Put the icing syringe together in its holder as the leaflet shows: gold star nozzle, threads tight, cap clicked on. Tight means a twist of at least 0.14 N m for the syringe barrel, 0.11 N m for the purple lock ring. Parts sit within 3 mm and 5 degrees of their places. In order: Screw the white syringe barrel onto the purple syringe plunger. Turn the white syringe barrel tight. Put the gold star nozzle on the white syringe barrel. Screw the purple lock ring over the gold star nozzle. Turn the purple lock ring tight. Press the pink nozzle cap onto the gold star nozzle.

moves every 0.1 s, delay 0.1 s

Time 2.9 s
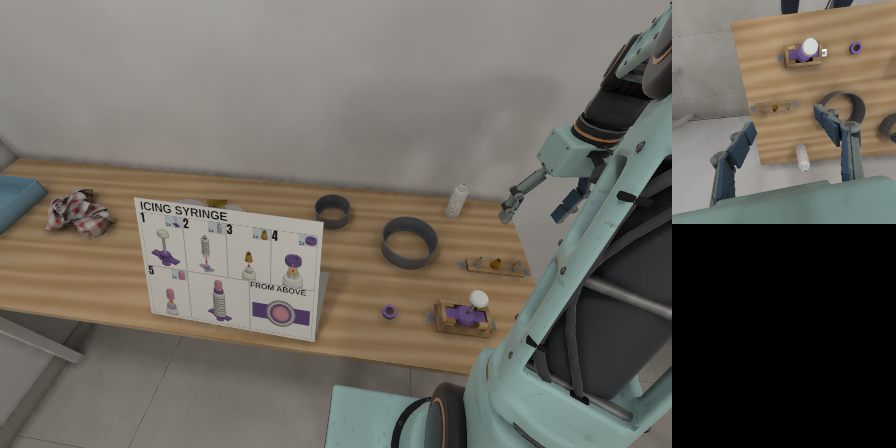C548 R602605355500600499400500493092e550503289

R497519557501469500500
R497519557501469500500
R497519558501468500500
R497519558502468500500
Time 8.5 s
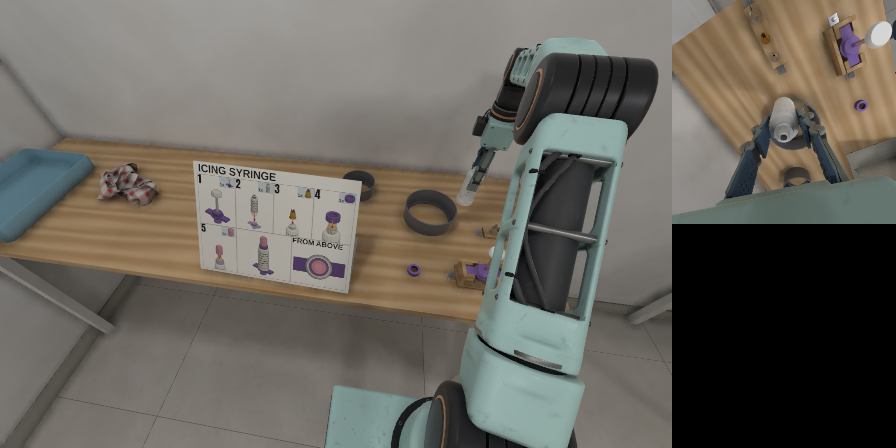C548 R597622400501600501473501404043e563529322

R504480446499463500500
R504480442499459500500
R504480442499457500500
R505481444498458500500
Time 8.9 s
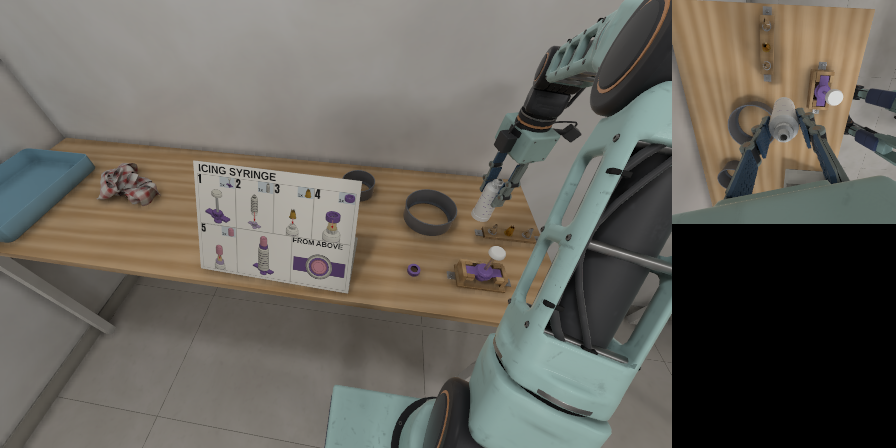C548 R598615379501600502523501403043e563516307

R505484446498462500500
R504490451498469501500
R502501465499481501500
R502510481499491500500
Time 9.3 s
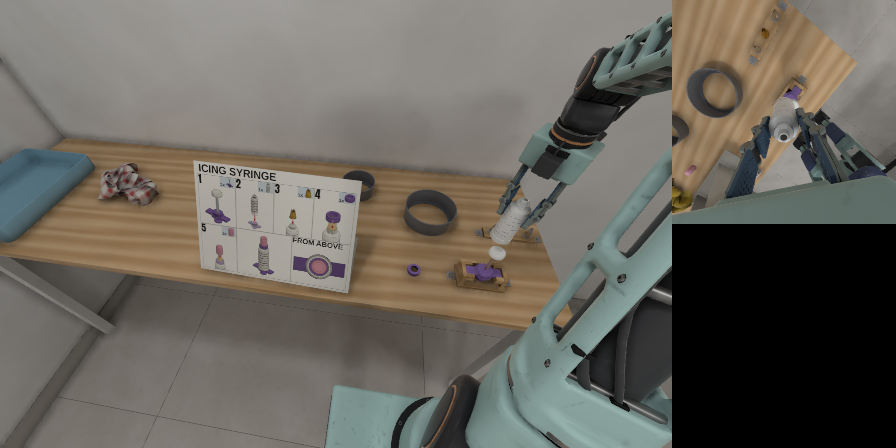C548 R600610357500600501568500427043e561505288

R501509493
hold
R500500500
hold
